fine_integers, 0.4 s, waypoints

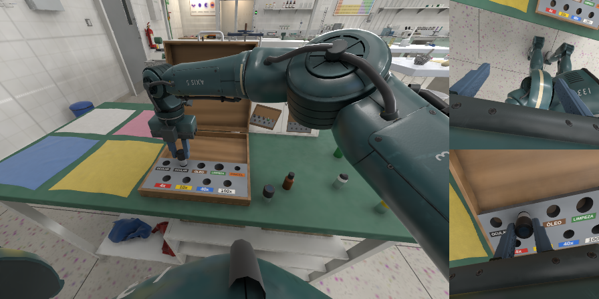R 439 174 878, 0 0 -100, 2 -100 0, 28. L 199 291 1197, 0 0 -100, 0 -100 0, 110. Base. Head 6 40. Camera 114 8 1182, 76 8 -64, 10 -100 0
43935,17369,87844,31389,257,-36,2783,19890,29082,119666,31410,-10,-2,11000,0,0,0,983,6997

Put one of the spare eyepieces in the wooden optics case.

43919,17382,87083,31371,258,82,2299,19887,29086,119663,31411,-9,-3,11000,66,-33,6,1106,6976
